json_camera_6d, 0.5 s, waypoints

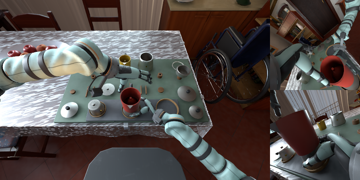R -13 80 544, -95 16 26, 0 -85 52, 68, tips 13 -3 105, 18 76 106, 4 79 106. L 1 -13 430, 18 50 85, -95 30 2, 81, tips 12 21 98, 17 -98 99, 4 -98 101. Head 0 49. Camera 1319, 0 -52 -85
{"right": {"position": [-0.013, 0.080, 0.544], "rotation": [-0.310, -0.493, -0.813, -0.003, -0.855, 0.519], "gripper": 0.068, "thumb": [0.013, -0.003, 0.105], "index": [0.018, 0.076, 0.106], "middle": [0.004, 0.079, 0.106]}, "left": {"position": [0.001, -0.013, 0.430], "rotation": [0.248, 0.813, -0.527, -0.952, 0.305, 0.022], "gripper": 0.081, "thumb": [0.012, 0.021, 0.098], "index": [0.017, -0.098, 0.099], "middle": [0.004, -0.098, 0.101]}, "head": [0.001, 0.856]}

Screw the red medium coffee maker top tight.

{"right": {"position": [-0.013, 0.080, 0.544], "rotation": [-0.309, -0.493, -0.814, -0.004, -0.855, 0.519], "gripper": 0.053, "thumb": [0.013, 0.023, 0.106], "index": [0.017, 0.058, 0.105], "middle": [0.004, 0.067, 0.105]}, "left": {"position": [-0.017, 0.013, 0.433], "rotation": [0.394, 0.783, -0.481, -0.919, 0.334, -0.209], "gripper": 0.081, "thumb": [0.013, 0.015, 0.100], "index": [0.017, -0.092, 0.101], "middle": [0.004, -0.094, 0.102]}, "head": [0.001, 0.856]}
